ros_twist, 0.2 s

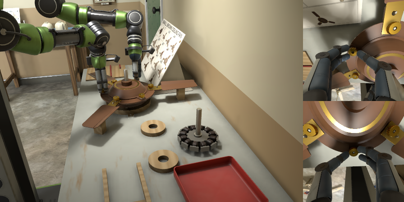R 329 35 90, 0 -7 -100, 4 -100 7, 20, tips 0 -19 144, 12 18 146, -12 20 146. L 487 107 93, 1 7 -100, -23 -97 -7, 16, tips 0 17 143, 12 -18 147, -12 -15 145. Base. Camera 312 -995 526, 19 87 -45, 97 -23 -4

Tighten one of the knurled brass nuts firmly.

right_twist: {linear: {x: -0.005, y: 0.002, z: -0.013}, angular: {x: 0.02, y: -0.02, z: 0.74}}
right_gripper: {position: 0.020}
right_thumb: {thumb_x: 0.000, thumb_y: -0.022, thumb_z: 0.004}
right_index: {index_x: 0.000, index_y: -0.014, index_z: 0.005}
right_middle: {middle_x: 0.000, middle_y: -0.012, middle_z: 0.003}
left_twist: {linear: {x: 0.005, y: 0.001, z: -0.020}, angular: {x: 0.00, y: 0.03, z: 2.17}}
left_gripper: {position: 0.018}
left_thumb: {thumb_x: 0.000, thumb_y: 0.007, thumb_z: 0.006}
left_index: {index_x: 0.000, index_y: -0.009, index_z: 0.001}
left_middle: {middle_x: 0.000, middle_y: -0.014, middle_z: 0.006}
cmd_vel: {linear: {x: 0.000, y: 0.000}, angular: {z: 0.00}}
